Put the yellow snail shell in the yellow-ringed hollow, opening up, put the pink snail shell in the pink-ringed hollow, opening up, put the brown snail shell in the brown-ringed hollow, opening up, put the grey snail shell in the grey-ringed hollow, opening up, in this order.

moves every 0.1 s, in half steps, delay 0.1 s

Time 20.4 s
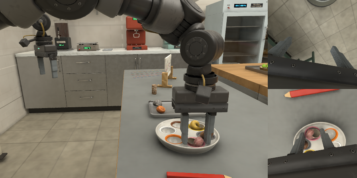C516 R536563355500600500400500502042e474478340 L408543458500600500427500569110e348442465

hold
R500500500500500500497
hold
hold
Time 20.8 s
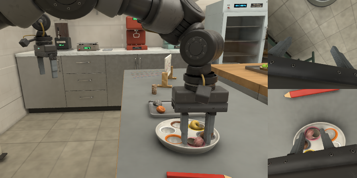C516 R536563355500600500400500502042e474478340 L408543458500600500427500569110e348442465

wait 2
R500478500
R500458500500498500503
R503446505500484500500
R506450508500468500500
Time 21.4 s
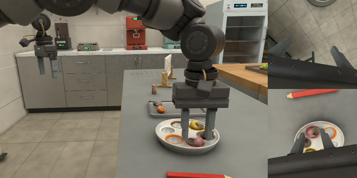C516 R536559355500600500400500502042e473476340 L408543458500600500427500569110e348442465

R512468512500452500500
R517488514500440500500
R518498516500432500500
R517500514500432500500
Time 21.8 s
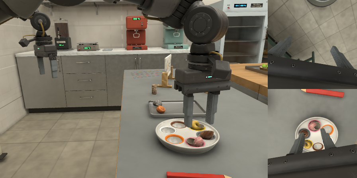C516 R537552357500600500403500477045e472473346 L408542459500600500427500568110e348442465

R516498515500432500500
R518500516500432500500
R518502516500432500500
R517502514500434500500
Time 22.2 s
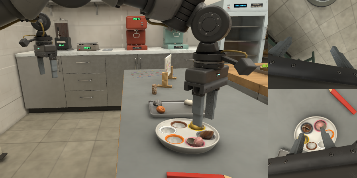C516 R542552360500600500430500429045e472475352 L408542458500600500427500569110e348442465

R515502513502440499500
R512502512502452499500
R507500506500472500500
R503500503
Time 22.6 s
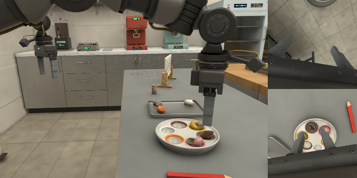C516 R545553363500600500462500407045e473477356 L408543459500600500427500569110e348442465

hold
hold
hold
R493498479501492497493
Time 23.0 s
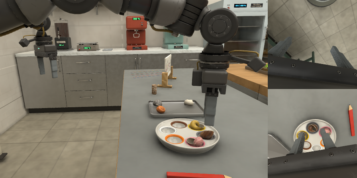C516 R546553363499600500470500405045e473477356 L408543458500600500427500568110e348442465

R486500460501484497500
R488500464500488500500
R493500485500496500493
R500500500
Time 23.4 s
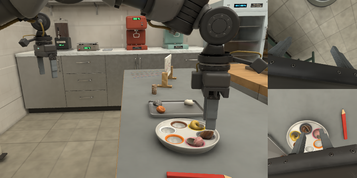C516 R544553357500600500477500403032e472474351 L408542458500600500427500569110e348442465

R501500502500500500493
R500498500
R499498498500500500493
hold
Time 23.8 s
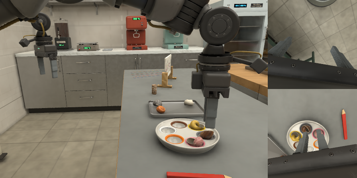C516 R544553358500600500477500403018e472473351 L408542459500600500427500568110e348442465

R499500503500500500493
R499500503
R498500501500500500496
hold
